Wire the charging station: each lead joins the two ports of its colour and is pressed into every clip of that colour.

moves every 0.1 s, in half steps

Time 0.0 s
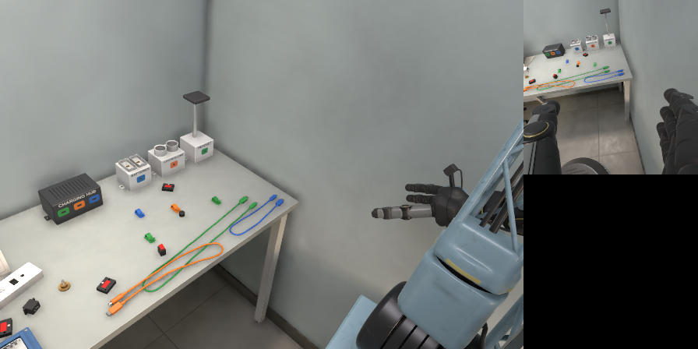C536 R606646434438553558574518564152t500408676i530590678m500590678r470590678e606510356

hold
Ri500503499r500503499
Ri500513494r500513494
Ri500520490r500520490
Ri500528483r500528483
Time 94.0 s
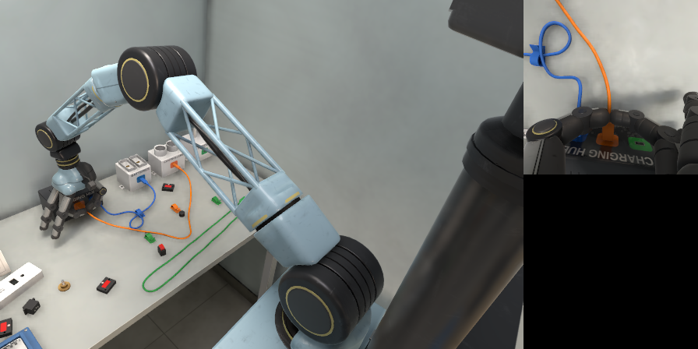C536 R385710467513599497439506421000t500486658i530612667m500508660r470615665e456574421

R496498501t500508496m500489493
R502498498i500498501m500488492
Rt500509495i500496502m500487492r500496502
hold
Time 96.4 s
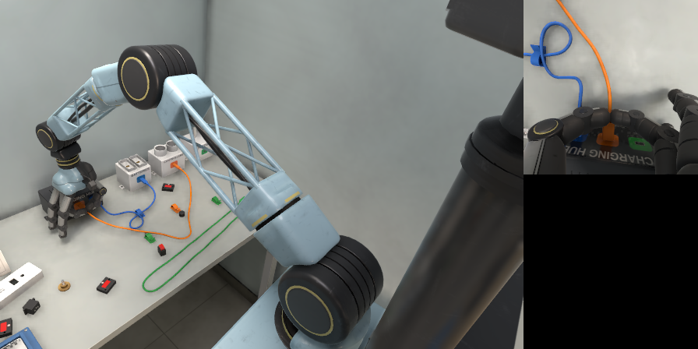C536 R385710467513599497439505421000t500487659i530596675m500508661r470596676e457573421

Rt500495499i500521488m500506498r500519489
Rt500492500i500521486m500510499r500520487
Rt500491501i500516489m500511501r500516489
Rt500493500i500511491m500507501r500512491
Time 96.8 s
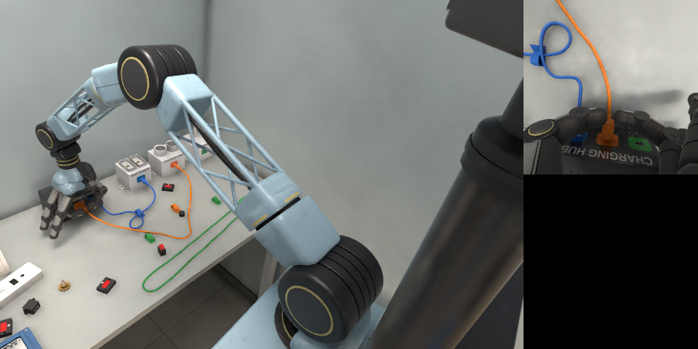C536 R385709467513599497439505421012t500481658i530619662m500516660r470618663e457573421

Rt500498500m500502501
hold
R502498500t500501500
R502494498
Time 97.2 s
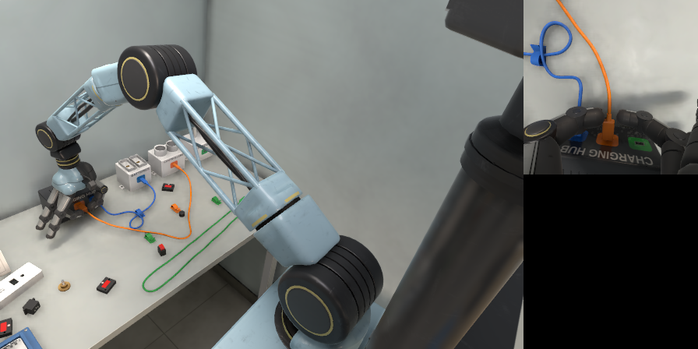C536 R385709467513599497439505421016t500479658i530625657m500518660r470625657e457573421

R505488493
R509480490
R518472485
R528466475
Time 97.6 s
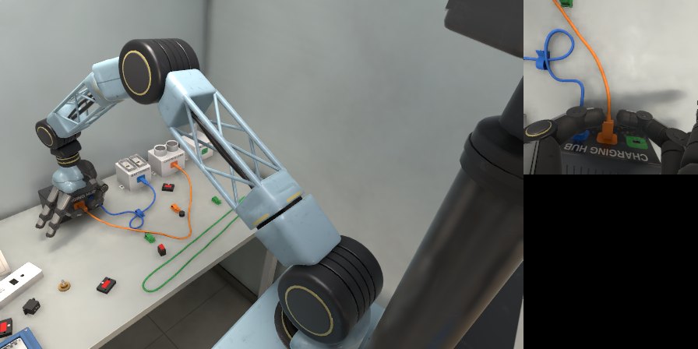C536 R387706465513599497439505421016t500479658i530625657m500518660r470625657e458569420

R537464467
R542464463
R537470469
R525480478
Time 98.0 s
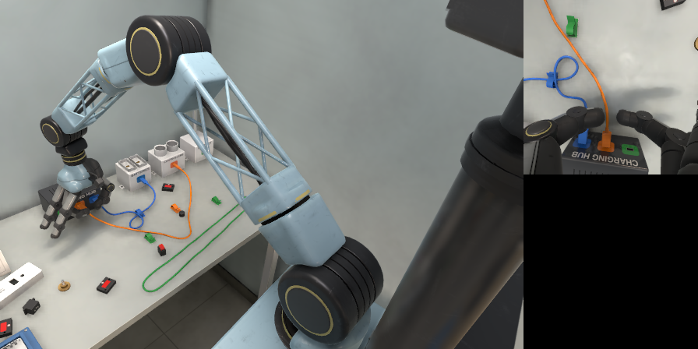C536 R395699458512599497439505421016t500479658i530625657m500518660r470625657e464557416

R512490490
R505498495
hold
hold
hold
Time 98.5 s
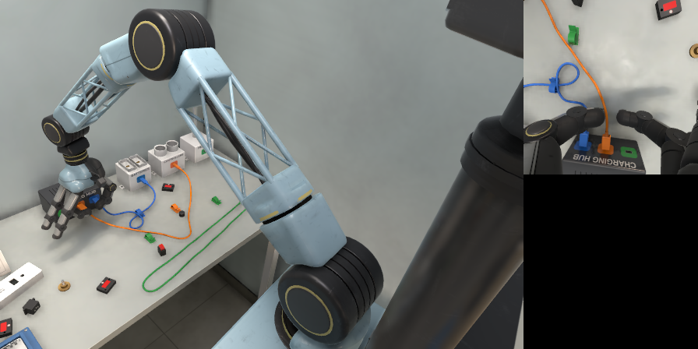C536 R396698457513599497439505421016t500479658i530625657m500518660r470625657e465555415

R502498502502498502500t500499500m500501500
R506498501505494507500
R514498502511490514500
R523498502516488522500
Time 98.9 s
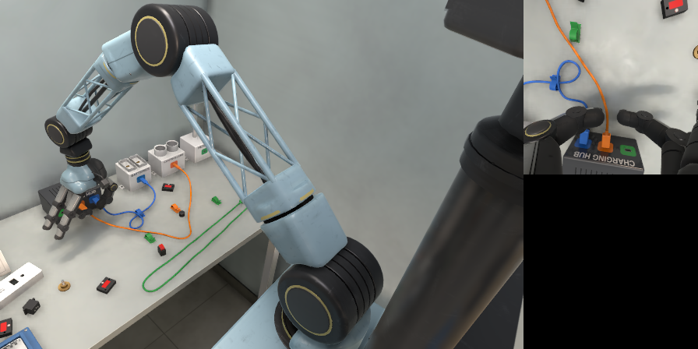C536 R397698457508600501442506419017t500479658i530625657m500519661r470625657e467552414

R527496502520484523500
R531494501522480523500
R535494504521476519500
R542494507521472515500
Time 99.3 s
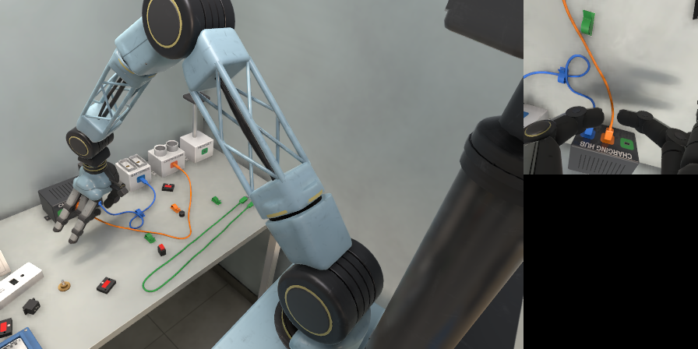C536 R403697458491598516452510413017t500479658i530625657m500519661r470625657e474541409

R544494507520470511500
R544494507522470509500
R544494507521470505500
R546496507521468503500
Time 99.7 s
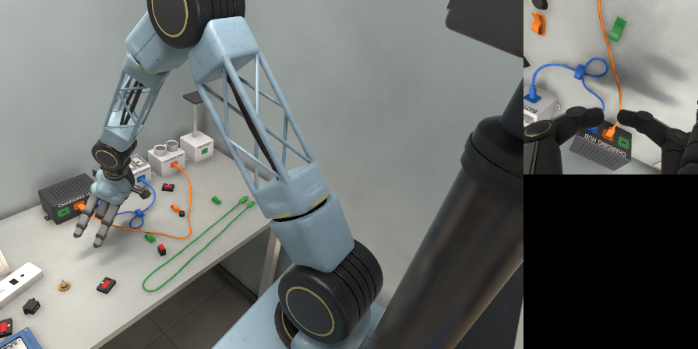C536 R412695460481594527471521407017t500479658i530625657m500519661r470625657e477535402

R548496510520468501500
R548494510520468499500
R548492510519468495500
R548492510519468493500
